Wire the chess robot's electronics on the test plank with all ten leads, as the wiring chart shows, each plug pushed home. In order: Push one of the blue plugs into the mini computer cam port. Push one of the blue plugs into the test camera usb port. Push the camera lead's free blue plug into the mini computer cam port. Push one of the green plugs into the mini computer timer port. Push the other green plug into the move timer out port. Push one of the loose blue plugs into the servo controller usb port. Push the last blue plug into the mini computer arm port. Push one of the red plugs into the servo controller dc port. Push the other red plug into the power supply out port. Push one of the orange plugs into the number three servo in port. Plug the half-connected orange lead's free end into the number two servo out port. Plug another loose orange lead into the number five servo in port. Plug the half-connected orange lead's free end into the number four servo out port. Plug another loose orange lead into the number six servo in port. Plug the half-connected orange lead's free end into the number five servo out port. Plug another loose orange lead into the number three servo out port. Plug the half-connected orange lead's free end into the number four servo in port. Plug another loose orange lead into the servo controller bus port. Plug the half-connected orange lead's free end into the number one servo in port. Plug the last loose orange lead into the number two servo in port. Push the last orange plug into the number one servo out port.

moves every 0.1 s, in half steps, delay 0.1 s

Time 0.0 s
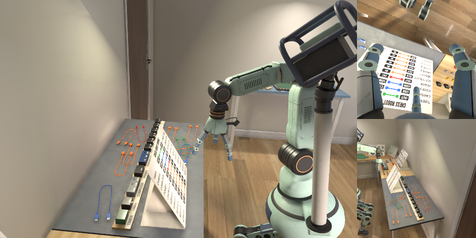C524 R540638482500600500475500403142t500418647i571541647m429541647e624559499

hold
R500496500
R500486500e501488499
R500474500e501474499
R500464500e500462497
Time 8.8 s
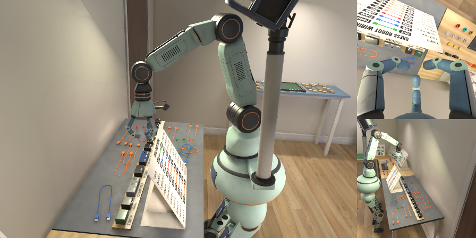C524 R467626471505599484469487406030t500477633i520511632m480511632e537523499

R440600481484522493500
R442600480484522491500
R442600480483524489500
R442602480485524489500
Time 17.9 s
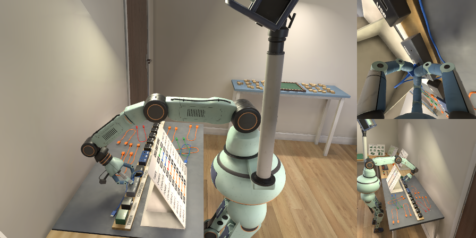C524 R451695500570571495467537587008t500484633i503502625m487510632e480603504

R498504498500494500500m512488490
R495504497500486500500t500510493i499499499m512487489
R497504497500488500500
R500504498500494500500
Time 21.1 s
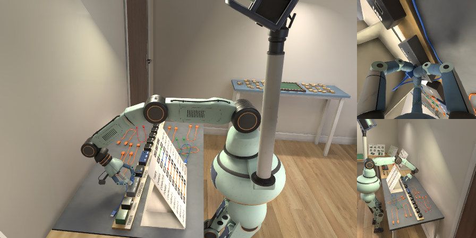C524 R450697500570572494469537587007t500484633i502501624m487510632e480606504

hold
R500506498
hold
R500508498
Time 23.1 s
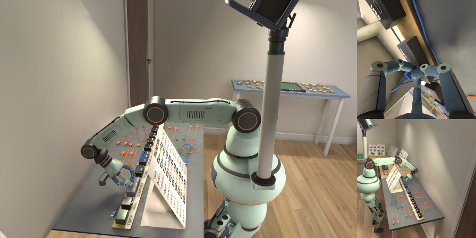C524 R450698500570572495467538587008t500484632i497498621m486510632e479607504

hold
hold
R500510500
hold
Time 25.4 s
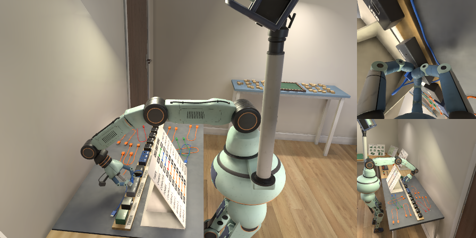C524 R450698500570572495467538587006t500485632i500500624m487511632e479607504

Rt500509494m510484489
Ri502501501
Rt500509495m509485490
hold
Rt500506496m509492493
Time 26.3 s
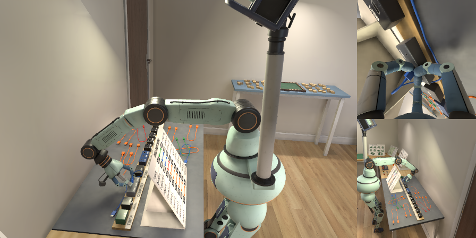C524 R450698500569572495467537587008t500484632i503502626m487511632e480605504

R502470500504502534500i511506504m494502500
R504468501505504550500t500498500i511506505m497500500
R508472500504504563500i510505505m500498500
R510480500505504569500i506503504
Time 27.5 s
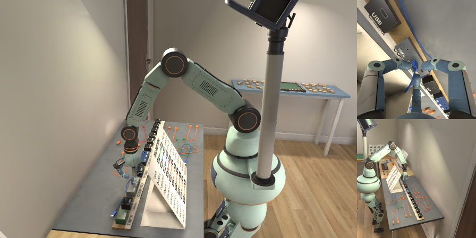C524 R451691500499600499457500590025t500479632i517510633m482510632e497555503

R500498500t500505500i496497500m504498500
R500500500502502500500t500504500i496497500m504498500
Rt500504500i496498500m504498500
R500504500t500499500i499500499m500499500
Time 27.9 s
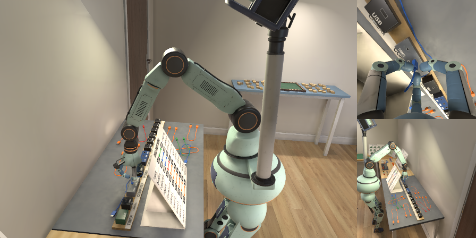C524 R451691500499600500458500591013t500486632i512507633m487508632e497555503

R500508500t500502499i496498498m503498498
R500510500t500499500i499500500m500499500
R500510500t500503498i497498498m503498498
R500510500t500504498i495497497m506497497
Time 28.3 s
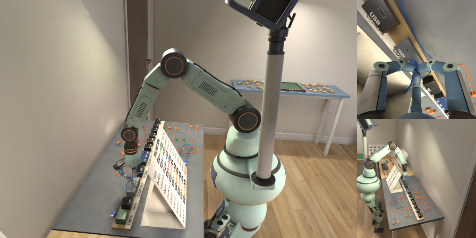C524 R451692500499600500458499591008t500487631i510506632m489506632e496556503

R500512500t500505497i492495494m508496495
R500514500t500504499
R498516500i496498497
hold
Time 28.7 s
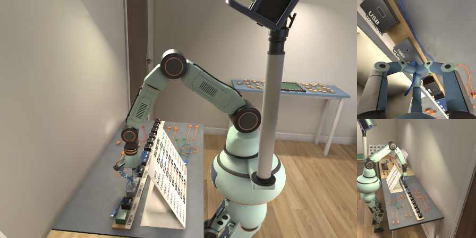C524 R451693500499600500458499591003t500490629i506504629m491506630e496557503

R498510500
hold
hold
R500500500t500502500i497498498m504496498
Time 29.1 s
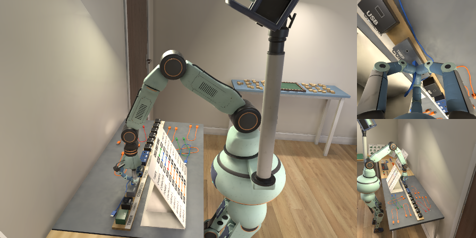C524 R451694500499600500458499591003t500490629i506504629m491506630e496557503

R500490500t500496501i504502500m498500500
R500482500t500490503i511506503m491504502
R500474500t500488503i514508503m489506502
R500470500t500491502
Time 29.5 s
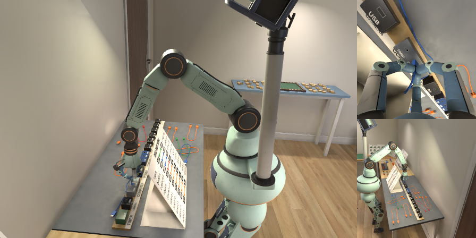C524 R451691500499600500458499591014t500483632i512507631m487507631e497554503

R500464500t500496500m495503501
R500452500
R500444500
R500446500
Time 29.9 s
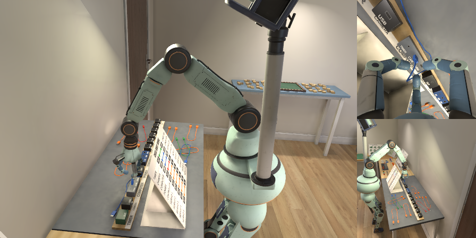C524 R451682500499600500458499591030t500477632i520511632m480511632e503548503

R500454500
R500474500
hold
hold
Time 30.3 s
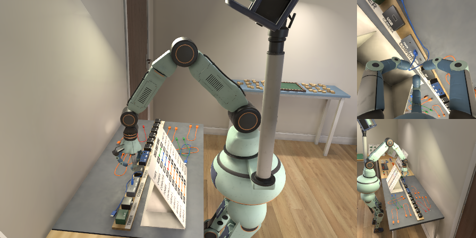C524 R451674500499600500458499591030t500477632i520511632m480511632e506544503

R497476495t500494500i505503500m495503500
R493458485502500500500t500489504i515509510m485509510
R480482457509504502500t500480512i525514514m475514514
R468520429515508505500t500472513i522513511m477513511
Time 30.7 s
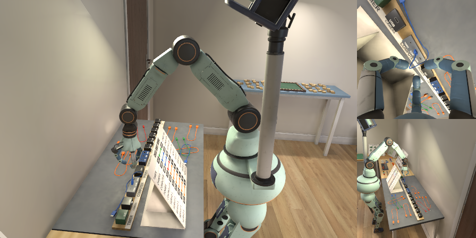C524 R450669498498600501458498591049t500469635i529517638m472517638e508543500

R463540416520508506500i515509505m484509505
R462542414522510507500
R464544414523510509500
R464544416521510510500
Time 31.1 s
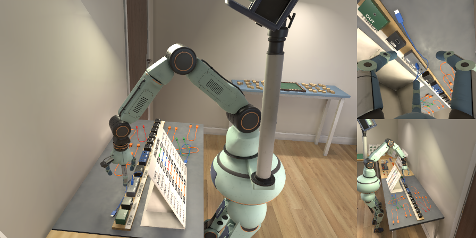C524 R441677480495598517465482592095t500444647i548528646m452528646e500554485

R465548420519508510500
R467552427516506509500
R480554455512504506500
R495550485
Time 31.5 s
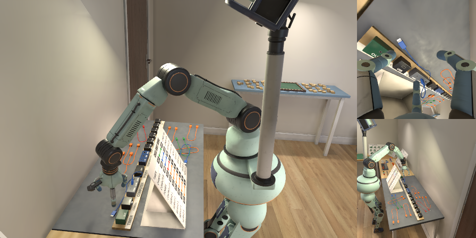C524 R434687464491595531472468591096t500444646i548528646m451528646e495569472

R500530498
hold
hold
hold
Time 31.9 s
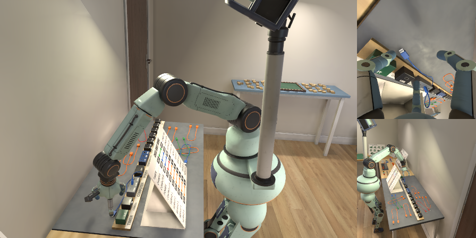C524 R434692464491594531473467590096t500444646i548528646m451528646e494572471

R494518501493486497500
R488534501489476496500
R490534500493482497500
R496524499
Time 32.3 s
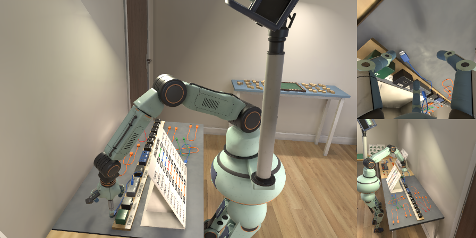C524 R432697464489596526463472588096t500444646i548528646m451528646e493575472

R500518500
R502512502
R502504510
R502500516
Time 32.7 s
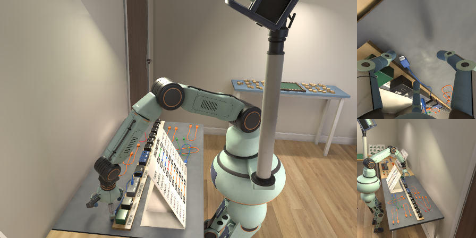C524 R432701464489596526461472588096t500444646i548528646m451528646e492576473

R502500520
R503500522
R502500526
R502500526
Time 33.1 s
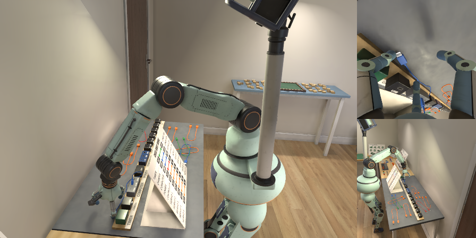C524 R432700468489596526461472588096t500444646i548528646m451528646e491575475

R502500526
R504500526
R502500516
hold
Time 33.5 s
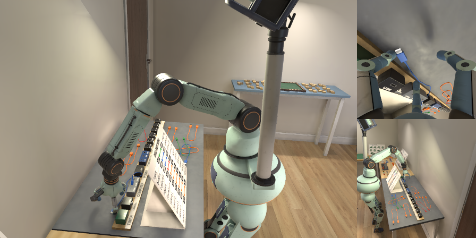C524 R433701474489596526461472588096t500444646i548528646m451528646e491574478

R500500500
hold
R500500502
R498500511
R496500519
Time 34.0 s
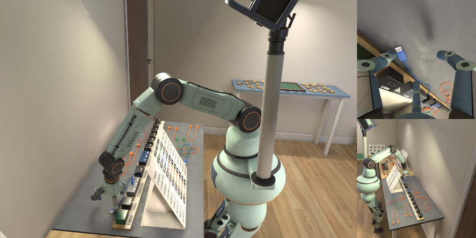C524 R433701474489596526461472588096t500444646i548528646m451528646e491573478

R491500523
R484500522
R477500516
R471500509
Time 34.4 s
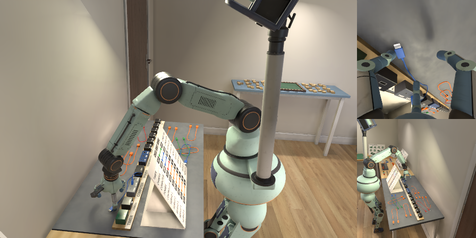C524 R430701479489596526461472588096t500444646i548528646m451528646e490575481

R466500506
R466502506
R466502506
R466500506
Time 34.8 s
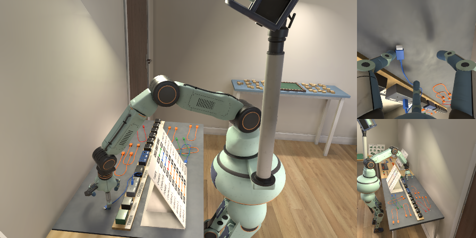C524 R423701481489596526461472588096t500444646i548528646m451528646e488579482

R472500504
R478498503
R490492502
R500482500
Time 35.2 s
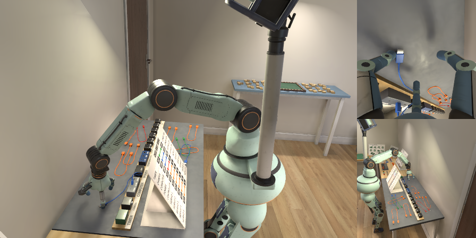C524 R418700481489596526461472588096t500444646i548528646m451528646e486582483

R500464500
R496452501
R496464501
hold
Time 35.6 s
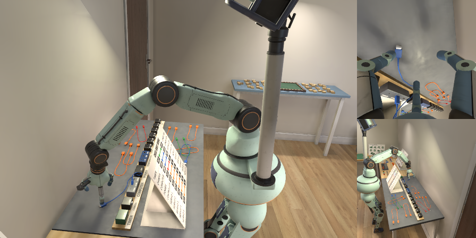C524 R417692482489596525461472588096t500444646i548528646m451528646e488576484

hold
hold
R502476498496494499500t500507500i494497500m506497500
R506458492490484500500t500513499i489494499m511494500
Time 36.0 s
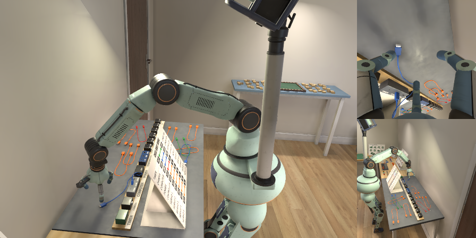C524 R418690481489596524460473587094t500445646i547528646m452528646e489574484

R515470486482466502500i489494498m511494499
R522498479477450505500t500511494i489493493m510494494
R522510479473446508500t500511490i488492487m510494489
R519512483475452508500t500512488i489493489m511494488
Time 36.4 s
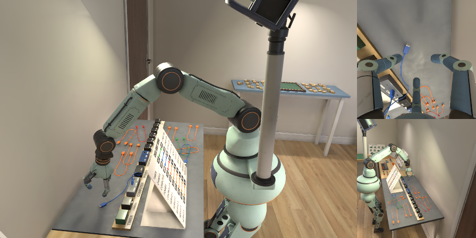C524 R421687477480598504434484573060t500461641i532518639m467519641e493565489

R514512489479458509500t500511492i491495493m510494492
R510510490482464510500i492496498m510494496
R510508491484470512500i495497500
R509508494488474511500t500503500i496498500
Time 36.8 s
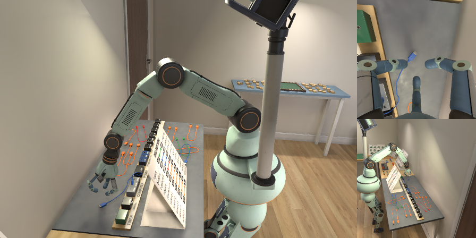C524 R424690473474595484417486554036t500472633i522513633m478513633e493562493

R509508494490476509500i499500500m501500500
R508508492490478509500t500496501i496498498m504498498
R508510492490478510500t500503500i500499500m501500500
R508512492490476510500
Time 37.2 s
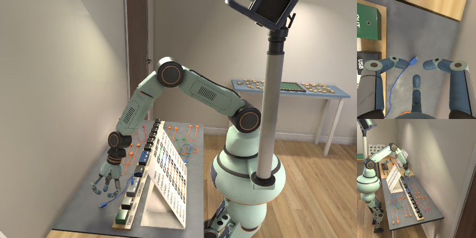C524 R426691471471592473410483541032t500472634i519511632m481511632e493563496

R508516492491476512500t500505499m499500501
R506522492491476512500
R505534497494482510500m499500500
R502540498497490507500
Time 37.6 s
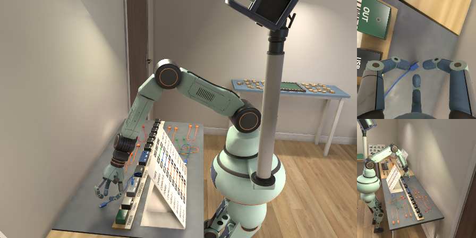C524 R427696470468587463406478527030t500477633i520511633m481511633e490567498

R500528500
R500510500498498500500
hold
hold
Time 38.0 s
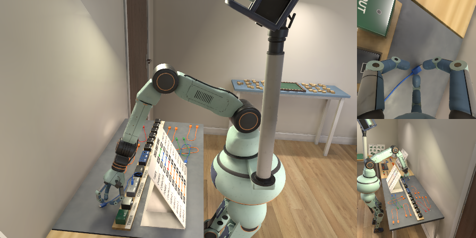C524 R427700470468587461406477525030t500477633i520511633m480511632e489570498

R481508506
R464516512
R470524511
R485524505
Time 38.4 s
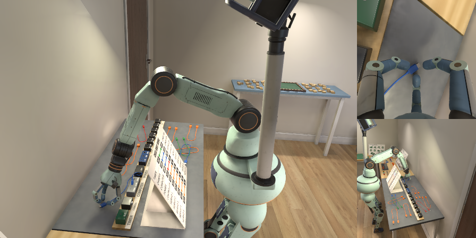C524 R422703472468587461406477525030t500477633i520511633m480511632e486575500

R496522501
R500520500
R500512500
hold
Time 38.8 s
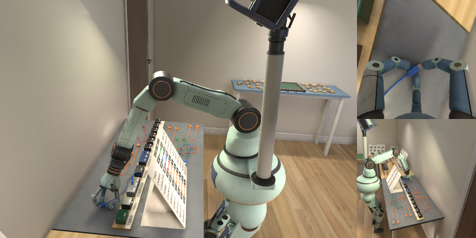C524 R421707472468587461406477525029t500477632i520511633m481511632e485578500

hold
R500504500t500510500i491495500m508495501
Rt500502499i497499498m502499499
R500506500t500504498i493497496m505497498
R500504498t500505496i492496494m507495495
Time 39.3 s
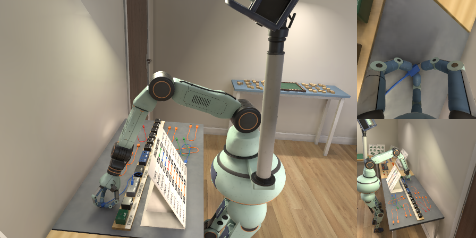C524 R421707472468587462406477525020t500482632i516509632m485510631e485578500

R500504498500498500500t500506498m506495497
Ri495497498
Rt500505498m504494497
Rt500505498i498499501m505493497
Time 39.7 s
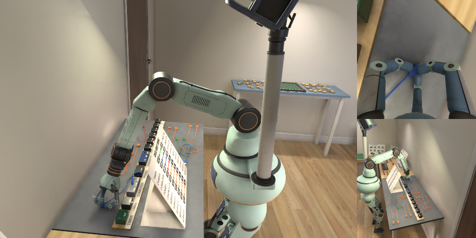C524 R421707472468587461406477525012t500483631i508505627m488510631e485579500

Rm505493496
hold
hold
hold
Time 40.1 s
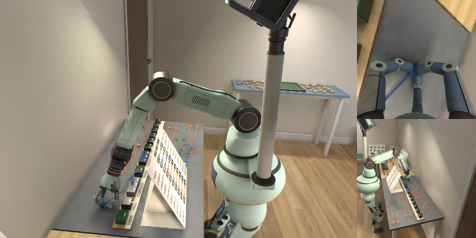C524 R421707472468587461406477525011t500484631i507504628m488511631e485579500

hold
R498464500t500508496i497498497m507490493
R498432500i496498496m508489492
R500444500i498499498m507490494
Rt500509495i498499499m507488493
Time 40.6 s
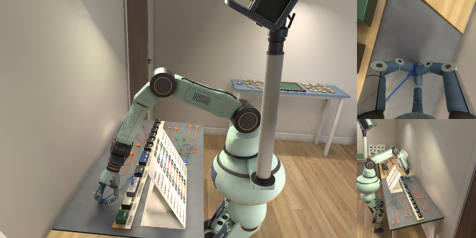C524 R421698472468587461406476525008t500484632i504503626m490511631e488571500

Rt500507496i501500501m504489494
Rt500504498i504502504m500491497
Ri506503504m499492498
B505499497
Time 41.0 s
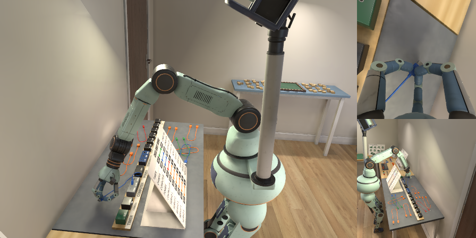C524 R421698472468587461406477525009t500484632i506503628m489510632e488571500

B510498494
Ri501501500m503493496 B510498494
hold
hold
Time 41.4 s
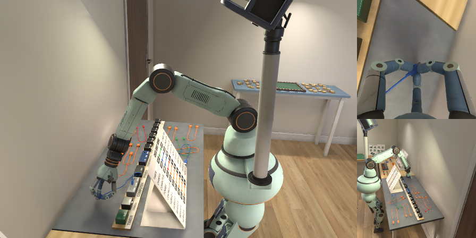C524 R417698475468587462406477526013t500483633i509505629m486509632e485571502

hold
hold
hold
hold
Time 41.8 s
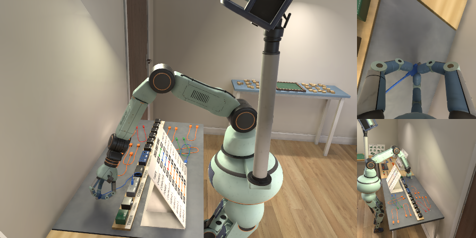C524 R418697475468587462406477526013t500483633i509505629m486509632e485571502

hold
hold
R512492499500504492500
R522486497498510484500
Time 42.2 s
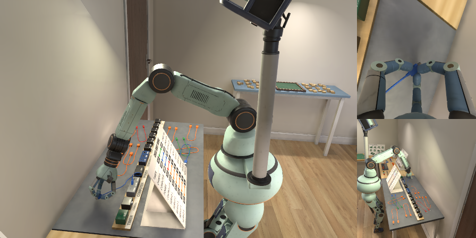C524 R418697475468587462406477526013t500483633i509505629m486509632e485570502

R527482493498514476500
R527482493499516469500
R526482496501518463500i499499500m505493495
R528484497504520456500t500505497i498499499m507493494
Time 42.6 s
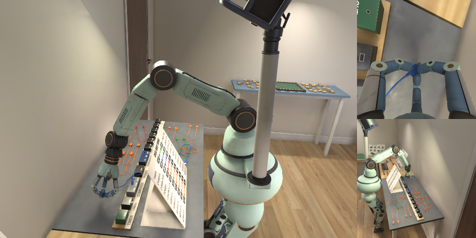C524 R424694473482591463407496536013t500483633i509505629m486509632e487567501

R528484497509522451500t500506496i497498498m508492493
R528484495512524446500t500507495i496498497m509492492
R528484495515526443500t500508495i496498497m509490492
R528484495519526444500t500509494i496498497m509489491
